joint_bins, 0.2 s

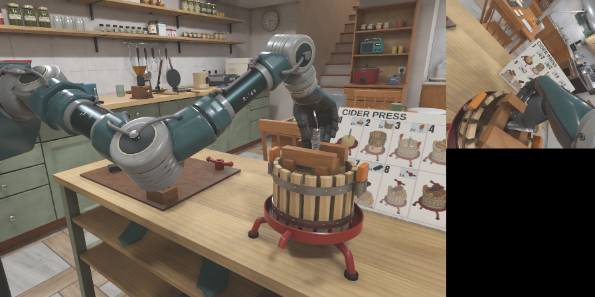R joints 127 119 -87 82 72 -83 -25, 221 -738 233, -6 -15 -99, 93 -36 0, 30, tips 15 24 125, 21 69 126, 4 68 126, -12 68 121, -27 69 109. Torso joints 641. Base. Camera -463 -725 414, 92 27 -28, 28 -96 -3

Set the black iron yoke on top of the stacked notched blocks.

128 128 128 128 128 128 128 81 128 128 128 128 128 128 128 128 128 128 128 128 128 128 128 128 128 128 128
